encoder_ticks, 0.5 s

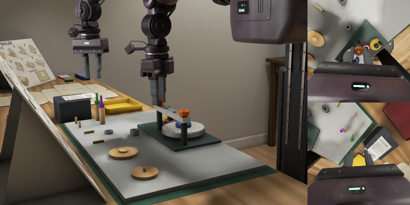R joints 112 42 -123 82 -74 18 83, 555 -298 163, 0 0 -100, 71 -70 0, 32. L joints 102 5 -112 93 -69 11 123, 436 -32 113, 0 0 -100, -82 -58 0, 26. Torso joints 697. Base. Camera 861 903 342, -39 -89 -23, -91 41 -3
3319,2522,646,2981,1209,2254,2993,32,3213,2107,776,3104,1267,2175,3445,26,697,0,0,2048

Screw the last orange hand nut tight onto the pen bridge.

3317,2521,645,2979,1210,2254,2993,32,3307,2062,665,3126,1393,2254,2747,16,698,0,0,2048
